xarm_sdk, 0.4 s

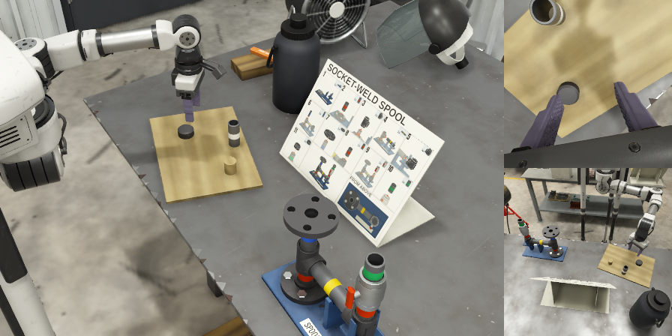R 715 169 140, 0 0 -100, -77 -64 1, 61. Base. Camera 13 -904 1045, 48 58 -66, 76 -65 -1
arm.set_servo_cartesian([715.0, 168.9, 139.8, 179.6, 0.0, -50.3])
arm.set_gripper_position(474)
base.move(0.0, 0.0, 0.0)

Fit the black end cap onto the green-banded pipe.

arm.set_servo_cartesian([727.4, 230.8, 75.4, 180.1, 0.0, -49.9])
base.move(0.0, 0.1, 0.0)
